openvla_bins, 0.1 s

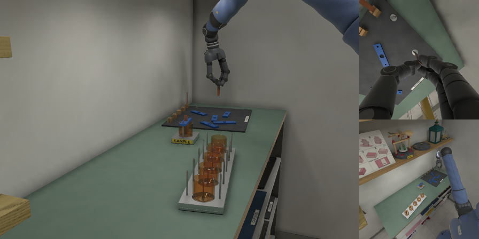R 202 -190 1757, 20 93 32, 89 -31 33, 0, tips 0 -7 176, 15 7 178, -15 6 177. Base. Camera 415, 0 -97 -25

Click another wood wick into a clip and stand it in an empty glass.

126 131 110 128 137 130 0 128 127 128 128 128 128 128 128 128 128 128 128
